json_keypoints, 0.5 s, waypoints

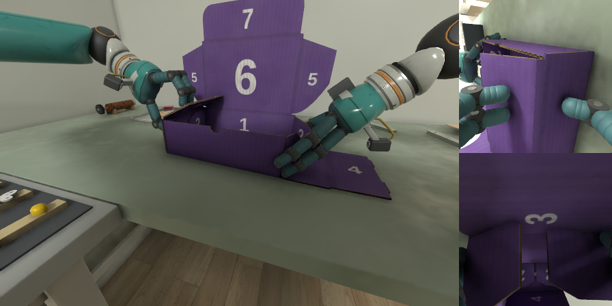R 511 -20 824, 10 73 -67, -99 14 0, 126, tips 0 -80 143, 12 75 145, -12 86 140. L 523 198 866, -15 -80 -58, 11 57 -82, 49, tips 0 34 131, 12 -31 130, -12 -32 130. Base. Head 13 25. Camera 187 21 954, 88 20 -42, 23 -97 0
{"right": {"points": [499.2, -107.7, 904.3, 583.7, -29.5, 823.8, 438.9, -9.7, 823.6], "thumb": [0.0, -79.8, 142.9], "index": [11.5, 74.9, 145.5], "middle": [-11.5, 86.0, 139.8]}, "left": {"points": [541.3, 294.1, 935.9, 527.0, 217.6, 838.3, 519.1, 178.5, 894.4], "thumb": [0.0, 34.2, 131.3], "index": [11.5, -31.5, 129.7], "middle": [-11.5, -32.0, 130.1]}, "base": [0.0, 0.0, 0.000], "head": [0.228, 0.437]}

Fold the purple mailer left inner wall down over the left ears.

{"right": {"points": [498.8, -105.9, 903.4, 583.3, -27.8, 822.8, 438.6, -7.8, 822.9], "thumb": [0.0, -77.4, 144.1], "index": [11.5, 74.7, 145.6], "middle": [-11.5, 82.1, 141.9]}, "left": {"points": [535.6, 257.0, 959.8, 528.1, 218.6, 841.5, 517.2, 163.5, 879.5], "thumb": [0.0, 33.3, 131.0], "index": [11.5, -32.5, 131.8], "middle": [-11.5, -32.3, 130.2]}, "base": [-0.1, -0.1, 0.000]}
